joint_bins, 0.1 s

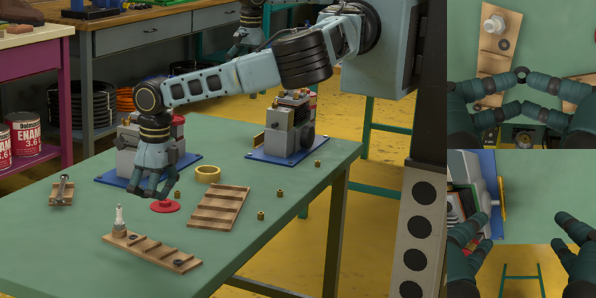R joints 94 36 -93 95 93 -89 55, 490 -126 208, 0 -1 -100, 100 7 0, 75, tips 19 -45 131, 19 46 131, -19 46 131, -19 -45 131. L joints 89 105 -109 101 -94 70 -85, 313 554 83, 1 0 -100, 15 -99 0, 7, tips 19 12 109, 19 -12 108, -19 -6 108, -19 6 108. Torso joints 709. Base. Camera -489 1617 648, 49 -81 -32, -85 -53 3

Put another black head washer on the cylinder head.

128 128 128 128 128 128 128 169 128 128 128 128 128 128 128 128 128 128 128 128 129 118 133 133 128 134 158 0 128 128 128 128 128 128 128 128 128 128 128 128 128 128 128 128
